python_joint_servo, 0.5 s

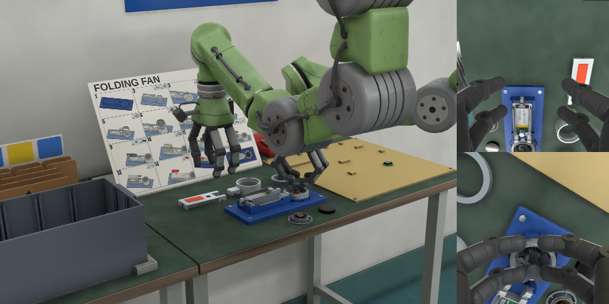R joints -10 -23 62 64 135 127 -53, 448 -132 819, 0 0 -100, -95 -31 0, 10, tips 18 -14 129, 18 12 129, -18 15 130, -18 -15 130. L joints -15 -3 56 63 114 154 -63, 506 89 909, 0 0 -100, 98 -21 0, 60, tips 18 38 146, 18 -38 147, -18 -38 147, -18 38 147. Torso joints 720. Base. Camera -369 913 1327, 68 -67 -31, -71 -70 -3
right.servo_j([-0.178, -0.410, 1.076, 1.117, 2.348, 2.225, -0.928])
right.gripper.move(0.010)
right.move_thumb(0.018, -0.014, 0.129)
right.move_index(0.018, 0.012, 0.129)
right.move_middle(-0.018, 0.015, 0.130)
right.move_ring(-0.018, -0.015, 0.130)
left.servo_j([-0.254, -0.058, 0.969, 1.102, 1.997, 2.688, -1.103])
left.gripper.move(0.060)
left.move_thumb(0.018, 0.038, 0.146)
left.move_index(0.018, -0.038, 0.147)
left.move_middle(-0.018, -0.038, 0.147)
left.move_ring(-0.018, 0.038, 0.147)
torso.move(0.720)
base.move(0.000, 0.000, 0.000)

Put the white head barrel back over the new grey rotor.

right.servo_j([-0.185, -0.409, 1.078, 1.117, 2.344, 2.232, -0.916])
right.gripper.move(0.018)
right.move_thumb(0.018, -0.016, 0.130)
right.move_index(0.018, 0.017, 0.131)
right.move_middle(-0.018, 0.017, 0.131)
right.move_ring(-0.018, -0.017, 0.131)
left.gripper.move(0.061)
